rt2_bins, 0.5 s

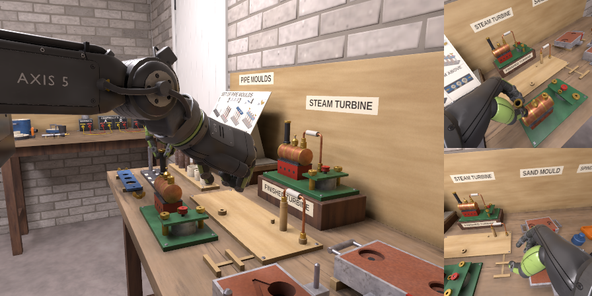R 462 -357 1055, 21 60 -77, 94 -33 0, 21, tips 15 22 125, 15 72 126, 6 43 74, -10 40 66, -21 39 60. L 458 57 1018, -4 -33 -94, -97 23 -4, 8, tips 15 -34 125, 24 -56 125, 6 -58 125, -10 -43 56, -22 -42 51. Camera 252 -819 1196, 40 90 -18, 91 -41 -1

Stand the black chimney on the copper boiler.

0 128 128 128 128 128 128 198 128 128 128 128 128 128 128 128 128 128 128 128 128 128 128 127 128 125 128 128 128 255 128 128 128 128 128 128 128 128 128 128 128 128 128 128 128
